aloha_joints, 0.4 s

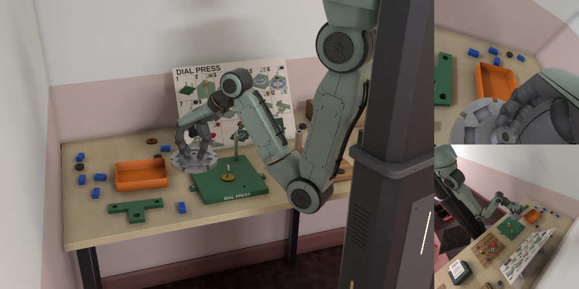R joints -21 4 140 8 -105 -8, 472 195 910, 1 1 -100, 83 56 1, 21, tips 18 36 148, 31 74 149, 7 77 150, -13 52 68. Torso joints 578. Base. Camera -612 769 1588, 76 -46 -47, -52 -85 -1
[-0.372, 0.066, 2.439, 0.134, -1.839, -0.145, 0.18, 0.018, 0.036, 0.148, 0.031, 0.074, 0.149, 0.007, 0.077, 0.150, -0.013, 0.052, 0.068, 0.578, 0.000, 0.000, 0.000]

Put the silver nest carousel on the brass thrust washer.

[-0.090, 0.003, 2.534, 0.401, -1.949, -0.383, 0.06, 0.021, 0.070, 0.135, 0.028, 0.058, 0.144, 0.007, 0.058, 0.141, -0.013, 0.052, 0.068, 0.578, 0.000, 0.000, 0.000]
